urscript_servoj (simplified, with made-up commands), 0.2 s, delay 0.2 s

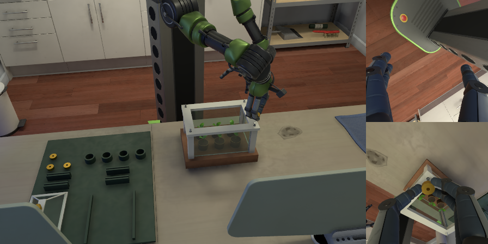R joints -6 22 66 39 -97 78, 570 -104 960, 0 -1 -100, 33 -94 0, 15, tips 0 -17 145, 12 16 146, -12 16 146. L joints 34 -10 45 0 -95 0, 78 217 704, -28 -20 -94, -77 -53 34, 126, tips 0 75 145, 12 -74 147, -12 -74 147. Torso joints 825. Base. Camera 1199 -756 1640, -67 39 -63, 52 85 -3
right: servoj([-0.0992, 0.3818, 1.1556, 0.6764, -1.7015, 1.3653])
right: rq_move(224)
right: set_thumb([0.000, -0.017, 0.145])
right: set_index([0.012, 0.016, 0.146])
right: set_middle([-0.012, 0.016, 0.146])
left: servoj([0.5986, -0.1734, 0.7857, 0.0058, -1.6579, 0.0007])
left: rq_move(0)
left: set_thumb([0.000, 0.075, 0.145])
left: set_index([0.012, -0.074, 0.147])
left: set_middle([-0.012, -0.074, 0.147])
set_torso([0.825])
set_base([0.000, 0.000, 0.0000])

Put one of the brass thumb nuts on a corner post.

right: servoj([-0.0951, 0.3849, 1.1158, 0.6781, -1.6706, 1.3357])
right: rq_move(253)
right: set_thumb([0.000, -0.012, 0.143])
right: set_index([0.012, 0.010, 0.144])
right: set_middle([-0.012, 0.009, 0.143])
set_base([0.000, 0.000, 0.0001])
